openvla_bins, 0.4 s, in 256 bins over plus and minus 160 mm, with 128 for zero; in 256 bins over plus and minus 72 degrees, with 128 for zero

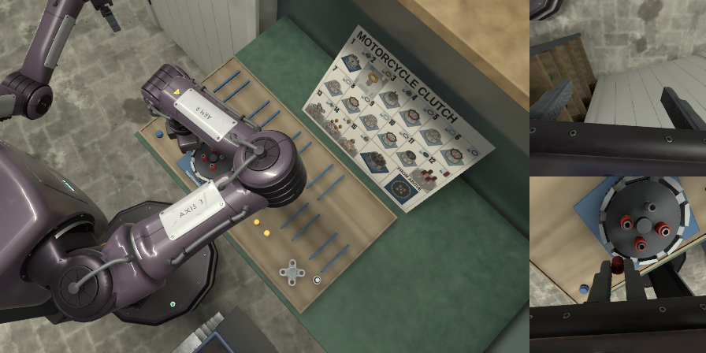R -183 -91 987, -1 26 97, 22 94 -25, 15. L -438 -468 1082, -1 25 97, -39 -89 23, 110. Base. Camera 1056, 1 -26 -97

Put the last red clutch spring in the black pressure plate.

175 148 118 128 128 128 0 128 128 128 128 128 128 255 128 128 128
